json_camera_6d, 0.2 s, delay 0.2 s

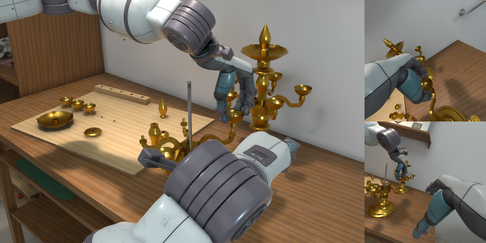R 105 108 675, 5 56 83, 64 -66 40, 119, tips 21 -14 152, 30 130 154, 6 130 155. L 121 -25 1028, 4 90 44, -71 34 -62, 42, tips 22 -27 153, 33 -90 155, 9 -89 155. Base. Camera 664, -3 -91 -42
{"right": {"position": [0.105, 0.108, 0.675], "rotation": [-0.770, -0.505, 0.390, 0.636, -0.660, 0.401], "gripper": 0.119, "thumb": [0.021, -0.014, 0.152], "index": [0.030, 0.130, 0.154], "middle": [0.006, 0.130, 0.155]}, "left": {"position": [0.121, -0.025, 1.028], "rotation": [0.703, 0.284, -0.652, -0.710, 0.338, -0.618], "gripper": 0.042, "thumb": [0.022, -0.027, 0.153], "index": [0.033, -0.090, 0.155], "middle": [0.009, -0.089, 0.155]}, "base": [0.000, 0.000, 0.000]}

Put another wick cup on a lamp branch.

{"right": {"position": [0.105, 0.108, 0.675], "rotation": [-0.770, -0.505, 0.390, 0.636, -0.660, 0.401], "gripper": 0.119, "thumb": [0.021, -0.014, 0.152], "index": [0.030, 0.130, 0.154], "middle": [0.006, 0.130, 0.155]}, "left": {"position": [0.120, -0.022, 1.030], "rotation": [0.703, 0.299, -0.645, -0.711, 0.330, -0.621], "gripper": 0.027, "thumb": [0.022, -0.037, 0.151], "index": [0.033, -0.084, 0.154], "middle": [0.009, -0.083, 0.153]}, "base": [0.000, 0.000, 0.000]}
